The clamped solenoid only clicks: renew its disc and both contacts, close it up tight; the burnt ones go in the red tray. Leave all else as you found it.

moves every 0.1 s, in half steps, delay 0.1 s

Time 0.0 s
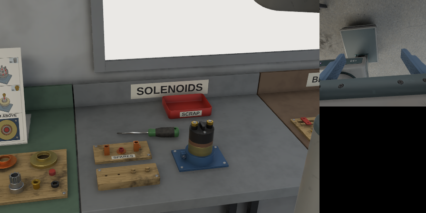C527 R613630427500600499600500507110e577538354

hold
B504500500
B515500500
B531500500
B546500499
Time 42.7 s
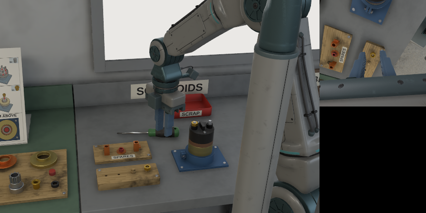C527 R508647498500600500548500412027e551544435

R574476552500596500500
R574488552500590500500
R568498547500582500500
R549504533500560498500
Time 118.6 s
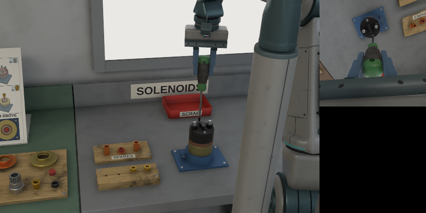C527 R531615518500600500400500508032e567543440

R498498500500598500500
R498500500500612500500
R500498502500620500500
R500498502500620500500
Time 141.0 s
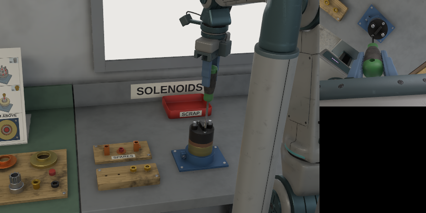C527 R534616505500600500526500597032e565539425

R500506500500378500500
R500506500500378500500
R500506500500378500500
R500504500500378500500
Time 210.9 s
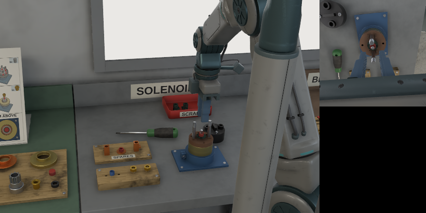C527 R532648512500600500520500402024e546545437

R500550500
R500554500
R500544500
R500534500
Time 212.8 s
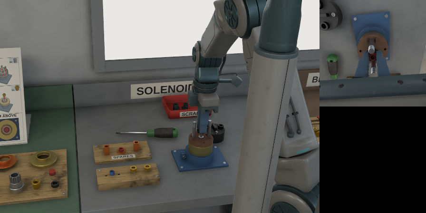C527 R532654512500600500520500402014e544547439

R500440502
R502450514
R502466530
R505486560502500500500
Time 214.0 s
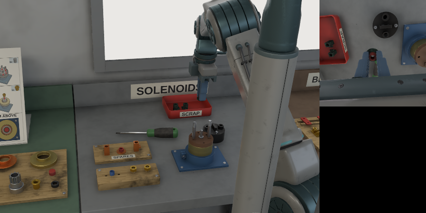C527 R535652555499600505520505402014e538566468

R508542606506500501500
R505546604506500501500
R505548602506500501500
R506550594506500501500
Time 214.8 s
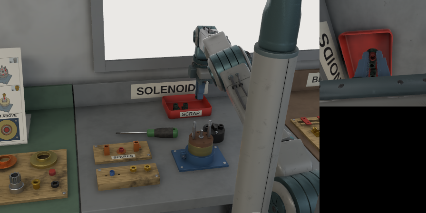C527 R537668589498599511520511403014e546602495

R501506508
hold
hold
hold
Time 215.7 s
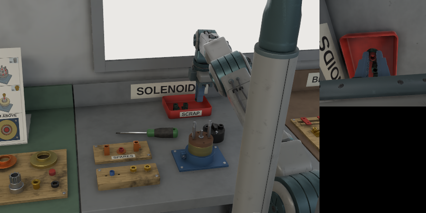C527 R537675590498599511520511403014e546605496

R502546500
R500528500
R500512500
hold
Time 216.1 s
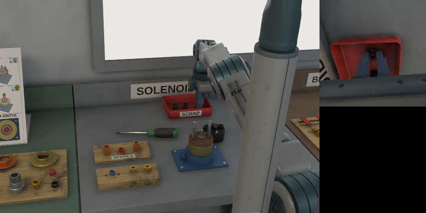C527 R538680590498599511520512403014e545607497

hold
R500500500500500500510
R500500500500500500509
hold
hold
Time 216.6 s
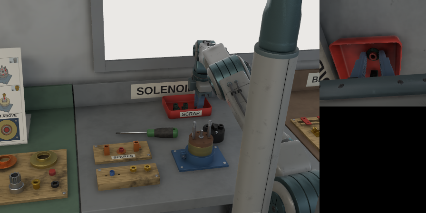C527 R538680590498599511520512403023e545607497

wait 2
R500488500
R500474500
R500456498
R497448494
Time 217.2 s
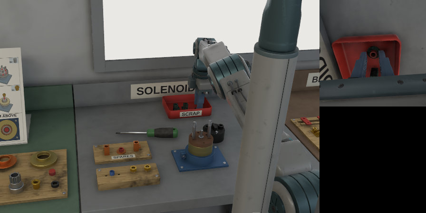C527 R538676590498599511520512403023e546606496

R483450478
R464464461498500498500
R445476439
R432484425496500499500
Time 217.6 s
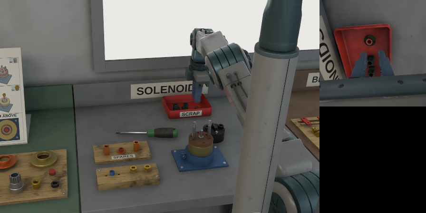C527 R530668581498599510520511403023e540595490

R427488416496500501500
R427492414496500499500
R427496416496500499500e447452439
R427498416494500499500
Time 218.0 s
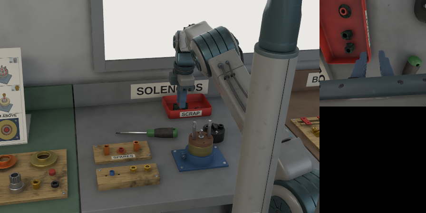C527 R517667566499600508520508402023e530582478

R427500416
R427502416496500499500
R427502414496500499500
R425504414494500499500
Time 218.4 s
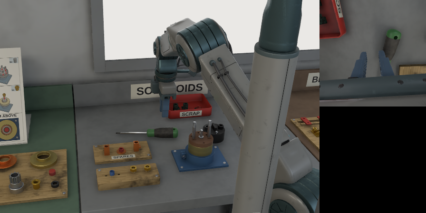C527 R502667549500600505520505402023e521575467

R427504416
R427506416496500501500
R425508416496500501500
R427510416494500499500
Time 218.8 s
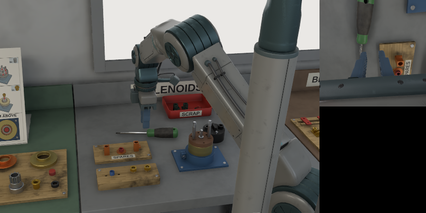C527 R485668530500600502520502402023e515571456

R432510423
R441510430
R457506452498500500500
R473504470
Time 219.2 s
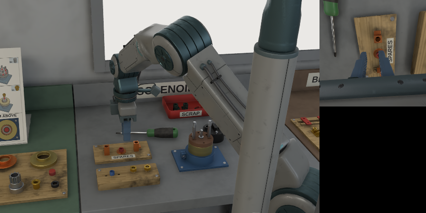C527 R475670518500600500520500402023e510570449

R488502488498500500500
R495502493
hold
hold
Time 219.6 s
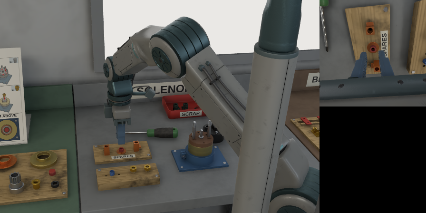C527 R473670516500600500520500402023e510570448

R500500500
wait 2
R502510500
R502520500
R502530500
R500534500
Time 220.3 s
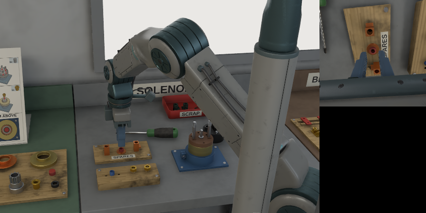C527 R473674516500600500520500402023e509572449

R500532498
R500526500
R502514500
hold
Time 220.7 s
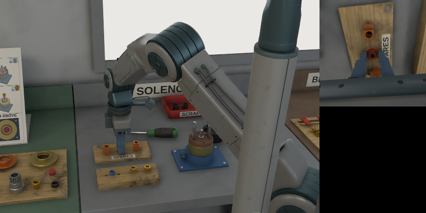C527 R473679516500600500520499402023e508574450

hold
R500500500500500500477
R500500500
hold
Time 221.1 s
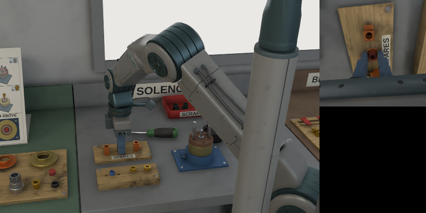C527 R473679516500600500520499402014e508574450

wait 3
R500488500
R500472500
R502448500
R506428499
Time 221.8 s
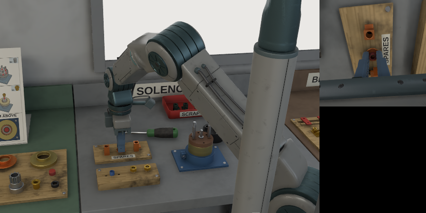C527 R474674516500600500520499402014e509572449

R520412499
R538406496
R564412495
R582426494
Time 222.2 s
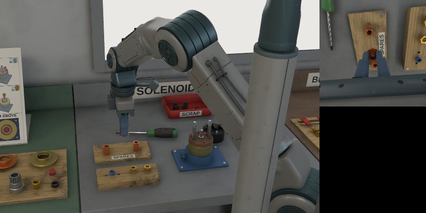C527 R478658516500600500520500402014e517562444

R596442494
R602454493
R608466492e555460476
R610474492
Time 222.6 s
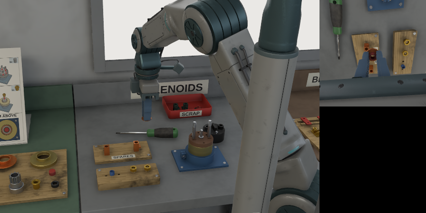C527 R497647514500600500520500402014e529552439

R612484494
R612490494
R606498492
R592504493
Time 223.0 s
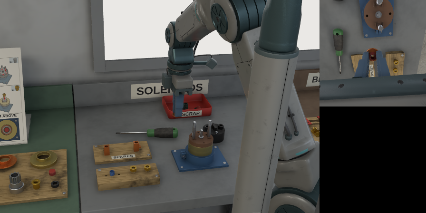C527 R522644512500600499520500402014e540547436

R566506496
R538506498
R518504499
R510502499
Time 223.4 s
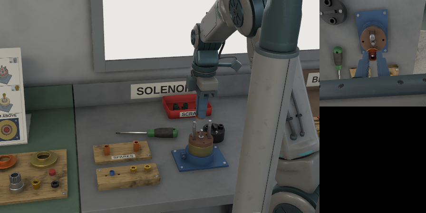C527 R532645512500600499520499402014e544545436

hold
hold
hold
R498508500
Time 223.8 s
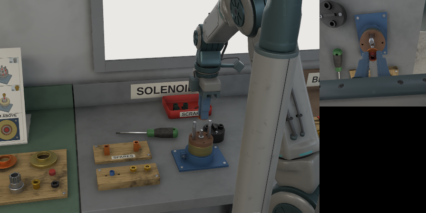C527 R532646512500600499520499402014e545545435

R500518500
R500534500
R500542502
R498538502
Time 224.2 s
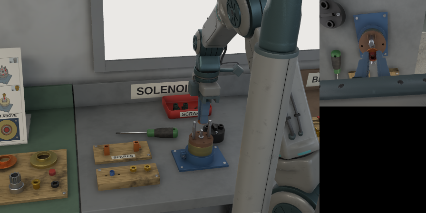C527 R532652512500600499520499402014e542547438

R500528500502500498500
R500520498
R500514500
R500514502
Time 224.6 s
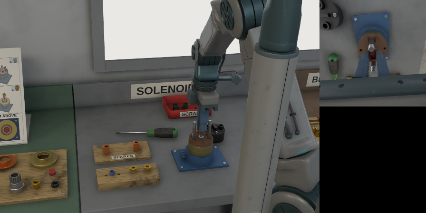C527 R532656512501600500520500402014e541548440

R500512500
R500508500
hold
hold
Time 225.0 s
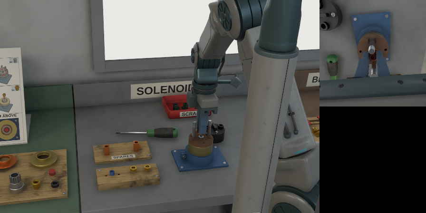C527 R532658512501600500520500402014e540548440

hold
R500506500
R500510500
R500514500
R500512500
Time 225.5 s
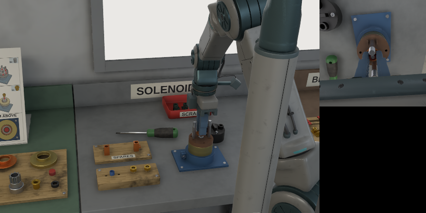C527 R532659512501600500520500402014e539549441

R500514498
R500512500
R500508500
hold
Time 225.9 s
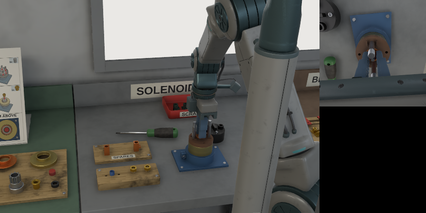C527 R532661512501600500520500402014e539549442

hold
R500504500500500500510
R500504500500500500509
hold
hold
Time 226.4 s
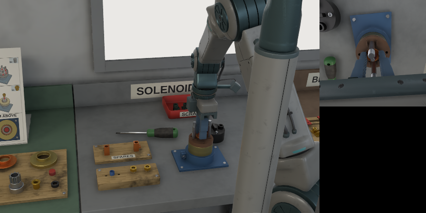C527 R532661512501600500520500402023e539549442

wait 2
R500492500
R500478500
R500454500
R500436500
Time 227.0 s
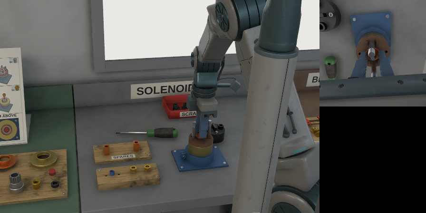C527 R532657512501600500520500402023e540548440

R498432500500498500500
R492442501500492500500
R470462500498478500500
R443482500498464500500
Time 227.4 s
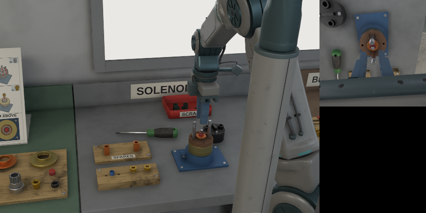C527 R531646512501600500524500403023e544545436

R415502500498450500500
R399514501500442500500
R393520502500436500500
R393526500500434502500e450528519
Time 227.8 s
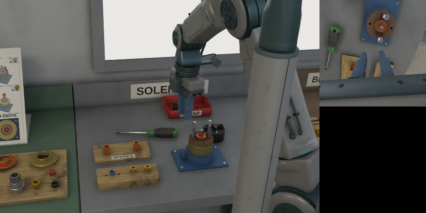C527 R514647512501600500556499417023e537549439

R393532500500434502500e449532522
R393534500500436502500
R395536501500436500500
R399540503500436500500
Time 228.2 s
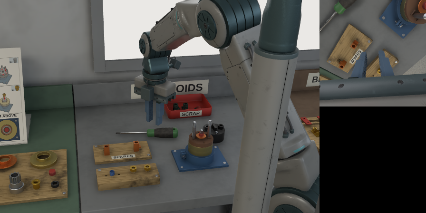C527 R493653512501600500587499450023e527555444

R399546501500434502500
R401548500500436502500
R413546501500440502500
R425544501500448502500
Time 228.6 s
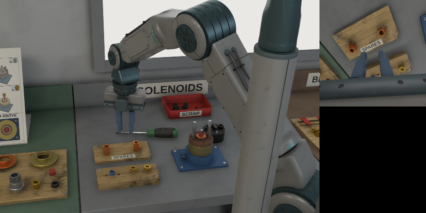C527 R473662512501600500600499493023e518565450

R450532501500464502500
R470520500500480500500
R486508500500490500500
R494504499
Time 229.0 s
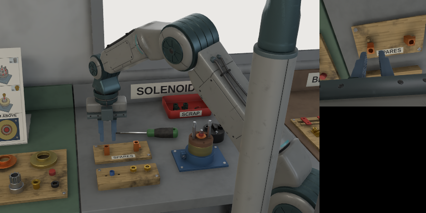C527 R463668512501600499599499517023e514570453

R498502500500498502500
R500500500
hold
hold
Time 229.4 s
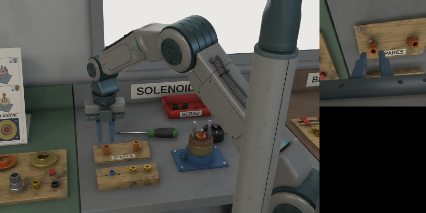C527 R463668513500600499598500518023e514570453

R502508500
R502516500
R502528500
R500534500500502500500
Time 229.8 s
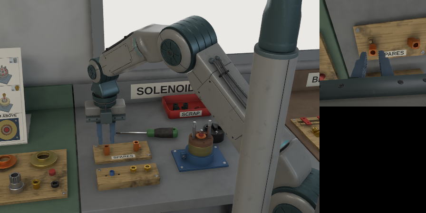C527 R463672513500600499598500518023e514571454

R500534500
R500526500
hold
R502504500
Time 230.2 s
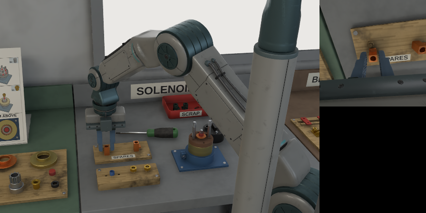C527 R463676513500600499599500517023e512573455

hold
R502500500500500500477
hold
hold
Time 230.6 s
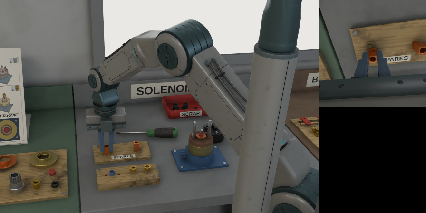C527 R463676513500600499599500517015e512573455

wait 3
R500486500
R500468500
R500444500500506500500
R506428499500514500500
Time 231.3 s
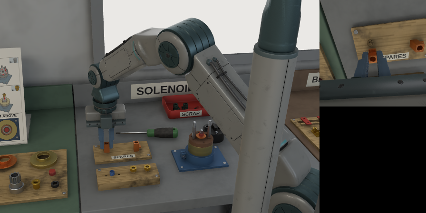C527 R463671513500600499599500516015e514571454

R520412499500534500500
R540404498500552500500
R566408496500566498500
R587422497500570498500
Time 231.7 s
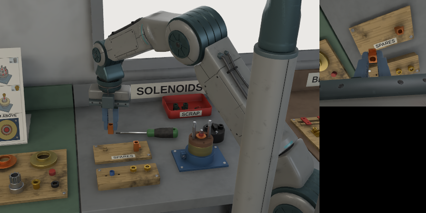C527 R470653512500600500599500484015e520562448

R603438497500570500500
R611450498500570500500
R617462497500570500500
R617470497498570498500e548464467
